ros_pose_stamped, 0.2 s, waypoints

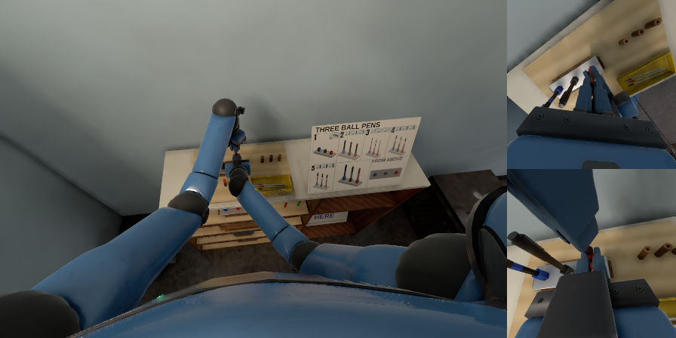R 635 -4 85, 87 0 -50, 0 -100 0, 10. L 631 -1 161, 11 -7 -99, -68 -73 -2, 8. Base. Camera 99 -7 859, 52 -7 -85, -13 -99 0
right_pose: {position: {x: 0.6348, y: -0.0038, z: 0.0852}, orientation: {x: 0.866, y: -0.001, z: 0.501, w: 0.001}}
right_gripper: {position: 0.0101}
left_pose: {position: {x: 0.6306, y: -0.0008, z: 0.1613}, orientation: {x: 0.929, y: -0.365, z: 0.062, w: 0.013}}
left_gripper: {position: 0.0083}
base: {forward: 0.0000, left: 0.0000, turn_left: 0.000}

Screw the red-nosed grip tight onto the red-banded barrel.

right_pose: {position: {x: 0.6347, y: -0.0047, z: 0.0854}, orientation: {x: 0.867, y: -0.003, z: 0.498, w: 0.001}}
right_gripper: {position: 0.0001}
left_pose: {position: {x: 0.6332, y: -0.0059, z: 0.1625}, orientation: {x: 0.929, y: -0.365, z: -0.017, w: -0.056}}
left_gripper: {position: 0.0004}
base: {forward: 0.0000, left: 0.0002, turn_left: 0.000}
